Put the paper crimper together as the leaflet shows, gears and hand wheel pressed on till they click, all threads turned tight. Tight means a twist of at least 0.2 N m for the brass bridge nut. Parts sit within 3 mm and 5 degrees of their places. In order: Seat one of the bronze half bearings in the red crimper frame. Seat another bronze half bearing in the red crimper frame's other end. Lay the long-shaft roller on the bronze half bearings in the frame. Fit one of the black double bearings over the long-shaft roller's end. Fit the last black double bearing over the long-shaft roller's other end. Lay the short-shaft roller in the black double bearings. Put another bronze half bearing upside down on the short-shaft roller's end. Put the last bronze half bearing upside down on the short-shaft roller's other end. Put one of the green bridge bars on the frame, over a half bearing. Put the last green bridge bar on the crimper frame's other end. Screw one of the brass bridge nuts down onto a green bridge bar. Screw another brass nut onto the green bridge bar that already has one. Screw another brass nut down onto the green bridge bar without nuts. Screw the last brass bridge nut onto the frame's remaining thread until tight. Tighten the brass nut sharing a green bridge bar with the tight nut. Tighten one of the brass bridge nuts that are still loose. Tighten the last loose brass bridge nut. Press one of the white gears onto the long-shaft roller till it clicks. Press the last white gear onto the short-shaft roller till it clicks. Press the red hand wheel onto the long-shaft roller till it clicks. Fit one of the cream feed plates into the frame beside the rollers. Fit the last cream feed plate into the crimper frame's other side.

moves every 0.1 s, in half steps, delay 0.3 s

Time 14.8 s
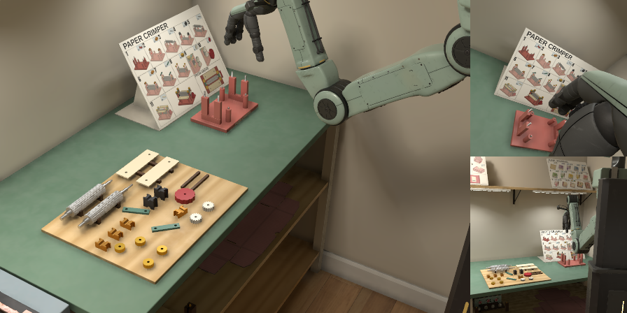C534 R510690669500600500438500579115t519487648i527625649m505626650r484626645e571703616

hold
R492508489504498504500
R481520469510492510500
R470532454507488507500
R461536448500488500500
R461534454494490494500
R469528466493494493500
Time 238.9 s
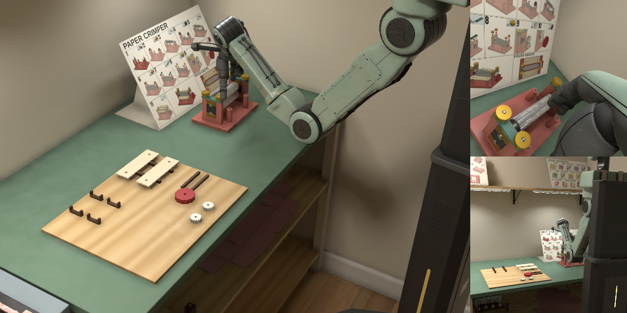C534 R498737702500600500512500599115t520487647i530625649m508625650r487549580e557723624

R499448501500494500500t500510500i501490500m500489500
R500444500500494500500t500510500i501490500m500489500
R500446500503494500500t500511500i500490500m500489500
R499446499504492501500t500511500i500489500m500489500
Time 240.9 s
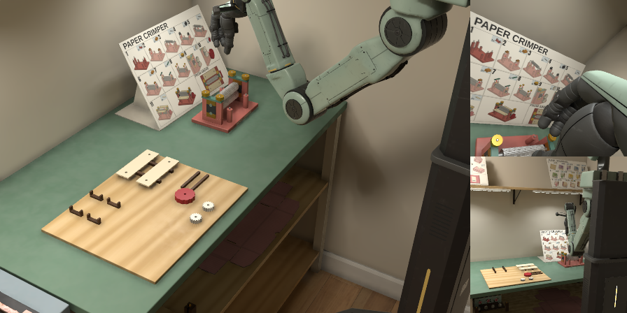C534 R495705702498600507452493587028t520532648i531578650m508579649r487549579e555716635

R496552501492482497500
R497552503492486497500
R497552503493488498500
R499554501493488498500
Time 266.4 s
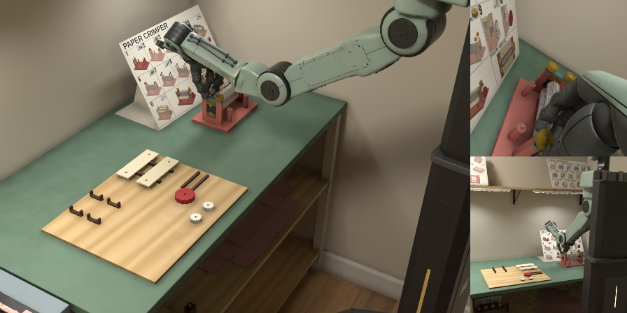C534 R482747708501600500564499577012t508542647i534573651m507573650r487552568e536703633

R500500500500484500500t503493500i499506499m500506500r500499502
Rt508490501i498509499m500510500r500498506
Rt509493502i498507500m501507500r500499506
Ri498503501m501502501r500499507
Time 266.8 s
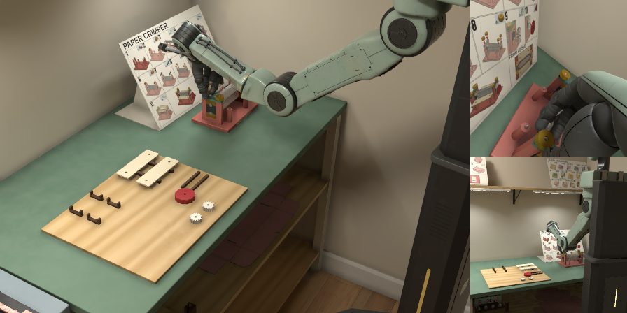C534 R482746708500600500547500588016t508539647i533574650m507575649r487552568e540708631

R500498500t504500501i499499501m501498500r500499506
R500476500500494500500r500498505
R501450499501486501500r500499503
R516446482501488504500
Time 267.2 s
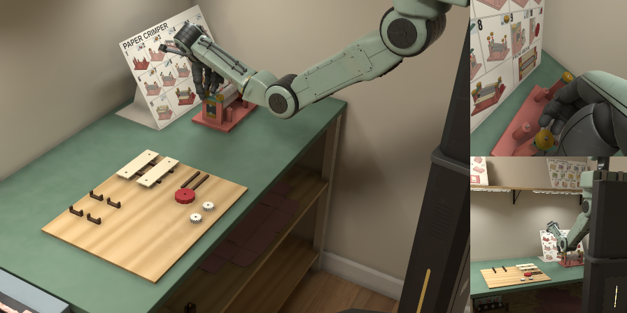C534 R482746708501600500546500589032t517531648i531582650m508582650r487550575e540708631

R533458457504494504500
R542470443506496506500
R548482434506496506500
R554494429506496506500
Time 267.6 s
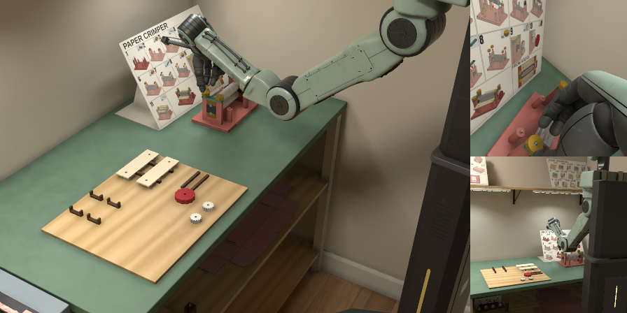C534 R484737706498600501540500592030t519532649i531580650m509581650r487548579e544713628

R558500422507496507500
R562502415507496507500
R567504411507496507500
R570506405508494509500
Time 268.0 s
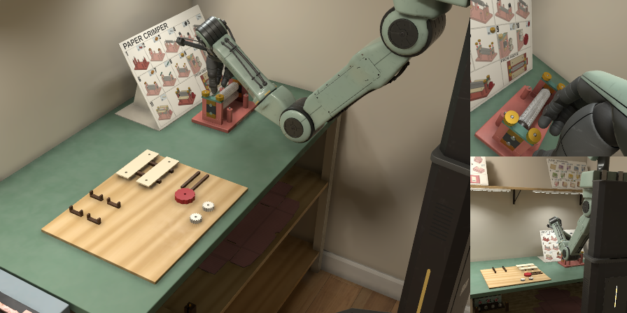C534 R493733693493600506537497593030t519532649i531580650m509581650r487548579e552722620

R572510402508494509500
R572514405507496510500
R570520408507496510500
R565522415506496509500
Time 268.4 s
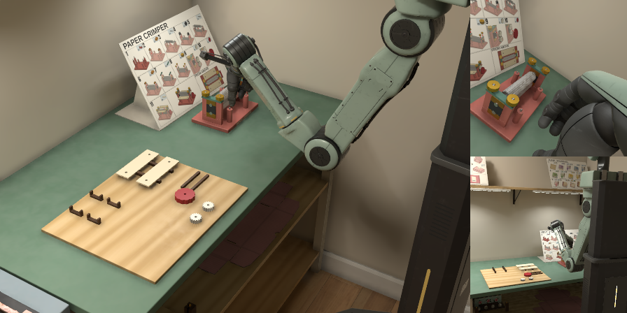C534 R509734671485598513533492594030t519532649i531580650m509581650r487548579e574736602

R562526418506496509500
R551524432504498507500
R538520450503498506500
R522512471
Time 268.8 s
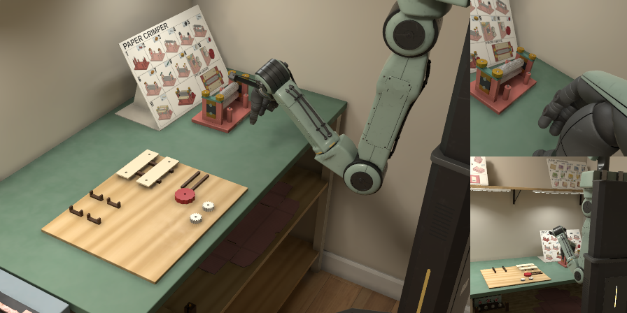C534 R524737652476595519530489595030t519532649i531580650m509581650r487548579e600741589

R509506489
hold
hold
hold
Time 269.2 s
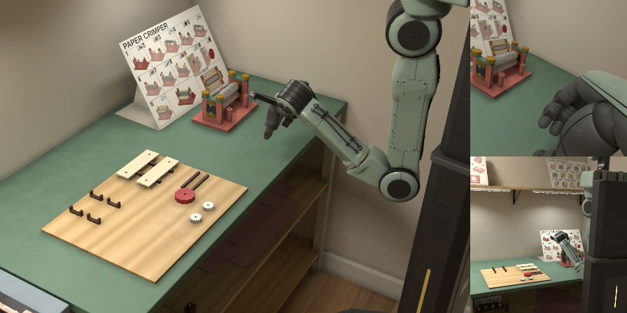C534 R531740643472594521530487595030t519532649i531580650m509581650r487548579e611740587

B500500498
B499500493
B498500486
B496500479
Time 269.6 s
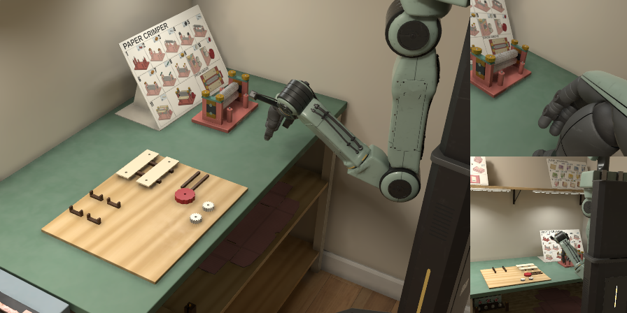C534 R531741643473594520530488595030t519532649i531580650m509581650r487548579e611740587

B495500472
B495500467
R501500501 B494500462
B493500456
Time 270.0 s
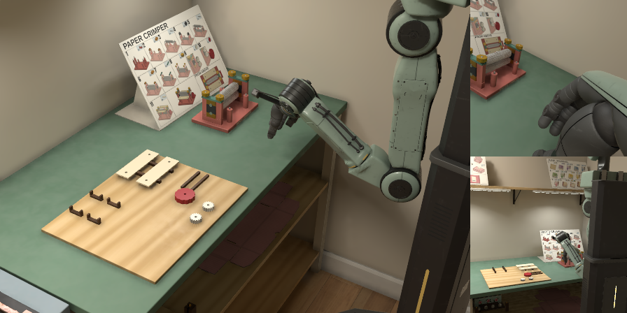C534 R534741646474594521534488593030t519532649i531580650m509581650r487548579e612740586

B492500450
B492500446
B491500442
B491501439
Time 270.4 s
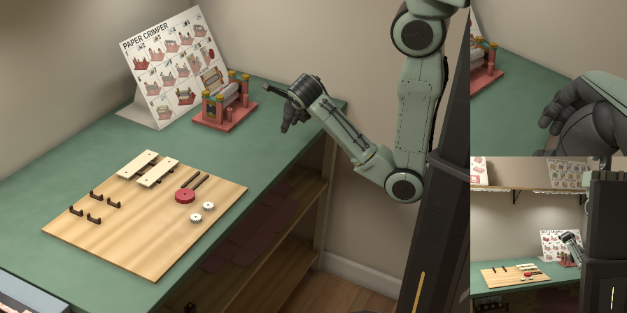C534 R547741655477594525546488588030t519532649i531580650m509581650r487548579e616740584

B490501436
B490501435
B490501435
B490501434
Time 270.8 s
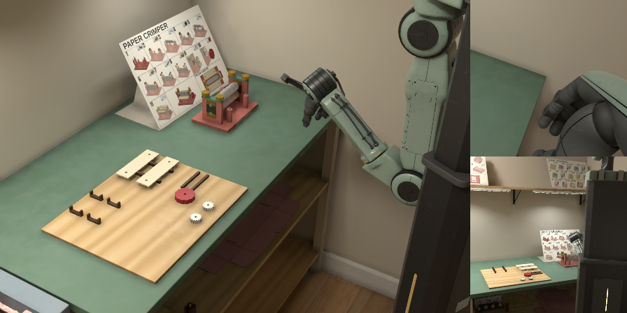C534 R566741664482594529562488578030t519532649i531580650m509581650r487548579e621740582

B490501434
B491501435
B491501437
B491501440
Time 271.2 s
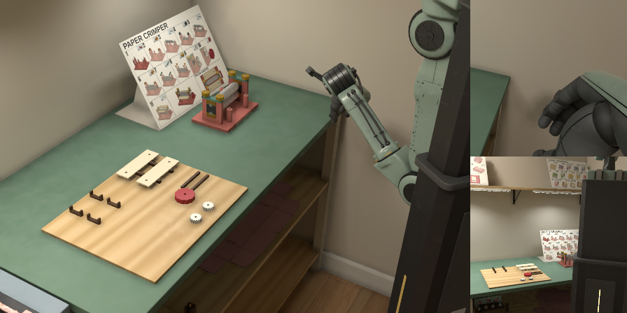C534 R589741669488594532576488563030t519532649i531580650m509581650r487548579e626740577

B492501444
B492501448
B493501452
B494501458
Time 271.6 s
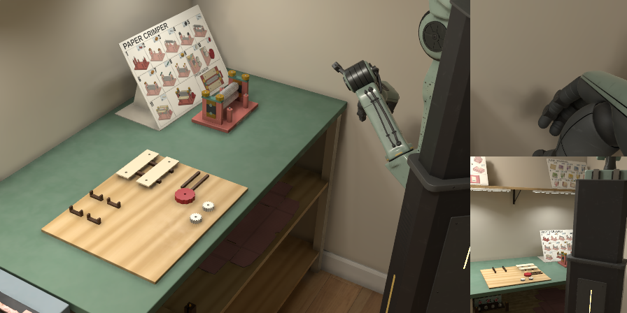C534 R608741670494594533586488550030t519532649i531580650m509581650r487548579e628740574

B495501463
B496501469
B497501476
B498501482
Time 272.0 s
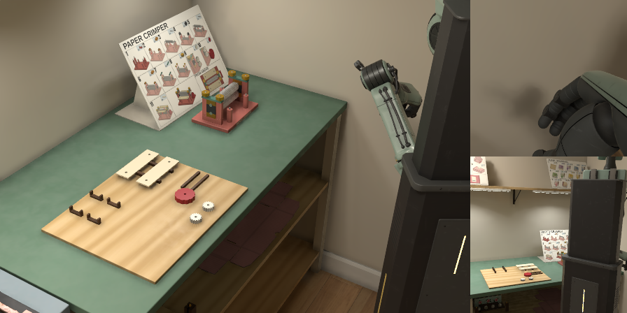C534 R626741668499594534593488535030t519532649i531580650m509581650r487548579e631740570

R497500500 B499501489
B501501495
B509501498
B521501499
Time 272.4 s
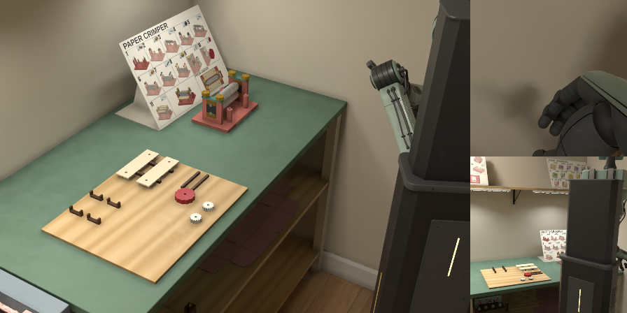C534 R632741666501594534595488529030t519532649i531580650m509581650r487548579e631740568

B534500493
B543500488
B550499490
B553499491
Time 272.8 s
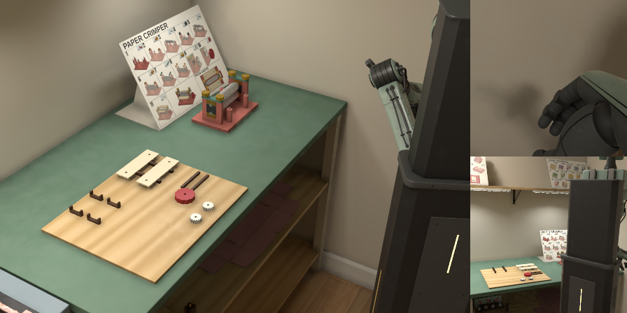C534 R631740672501594534594488530030t519532649i531580650m509581650r487548579e632740577

B552499492
R500500500 B547499493
B539498493
B529498494
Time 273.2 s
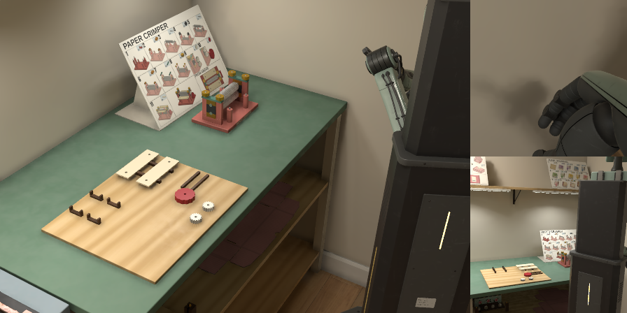C534 R633741695501594534595488530030t519532649i531580650m509581650r487548579e633740599

B517498497
B506498501
B500498508
B500498516
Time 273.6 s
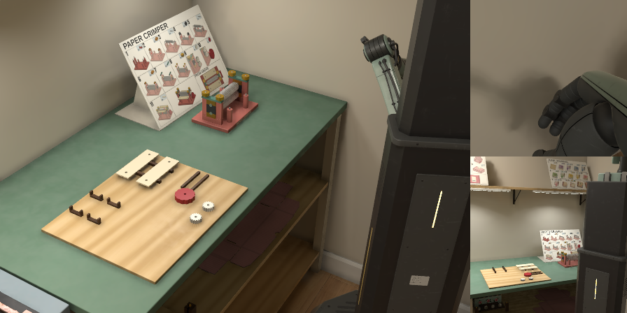C534 R635741711502594533595488529030t519532649i531580650m509581650r487548579e633740613

B502498524
B503499531
B503499538
R499500499 B503499544
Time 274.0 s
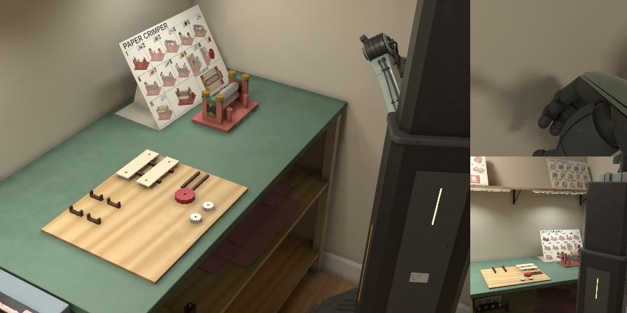C534 R632741710501594534594488531030t519532649i531580650m509581650r487548579e633740613

B504499549
B505499553
R499500501 B505499557
R499500501500498500500 B505499562
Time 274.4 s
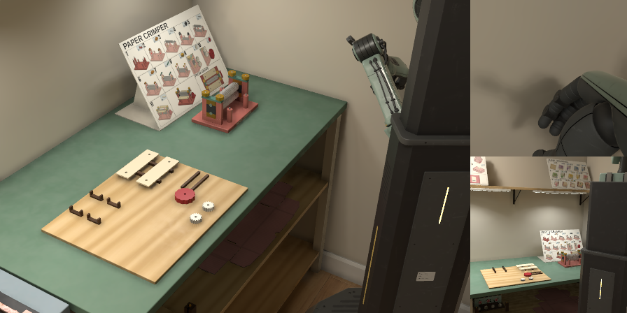C534 R619741712497594534590488542030t519532649i531580650m509581650r487548579e631740615

B506499564
B506499566
B506499567
B506499567
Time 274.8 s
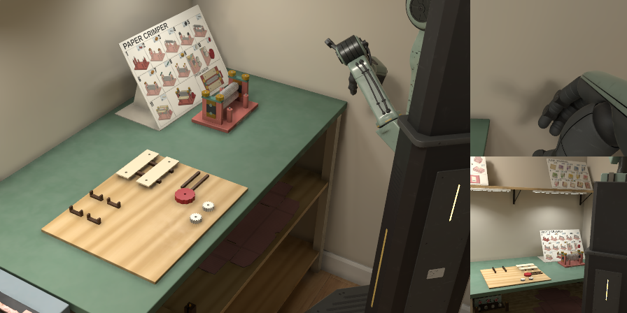C534 R599741711490594533580488558030t519532649i531580650m509581650r487548579e629740618

B506499567
B506499565
B506499562
B506499558
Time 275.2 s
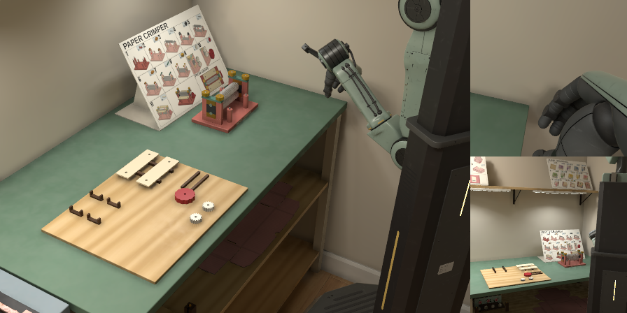C534 R577741705484594530567488573030t519532649i531580650m509581650r487548579e625740620

B505499554
B505499549
B504499543
B504499536
